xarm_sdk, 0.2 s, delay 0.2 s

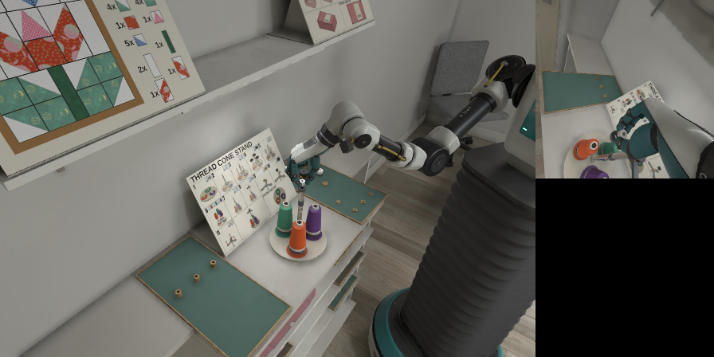R 649 -201 313, 0 0 -100, 95 -31 0, 10, tips 15 34 124, 24 57 125, 6 60 125, -10 43 56, -22 42 51. Base. Camera 1026 529 941, -28 -75 -61, -94 34 1
arm.set_servo_cartesian([649.1, -200.7, 312.7, 180.0, 0.1, 72.2])
arm.set_gripper_position(87)
arm.move_thumb(14.9, 33.7, 124.3)
arm.move_index(24.2, 56.7, 125.4)
arm.move_middle(6.3, 60.3, 125.3)
arm.move_ring(-9.7, 43.0, 55.7)
arm.move_little(-22.0, 41.5, 50.9)
base.move(0.0, 0.0, 0.0)

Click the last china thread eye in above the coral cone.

arm.set_servo_cartesian([647.6, -200.3, 312.6, 179.9, 0.0, 72.2])
arm.set_gripper_position(0)
arm.move_thumb(15.8, 41.8, 122.0)
arm.move_index(23.1, 52.7, 123.6)
arm.move_middle(5.9, 55.4, 123.2)
arm.move_ring(-9.9, 42.4, 55.8)
arm.move_little(-21.4, 41.1, 51.8)
base.move(0.1, 0.2, 0.0)
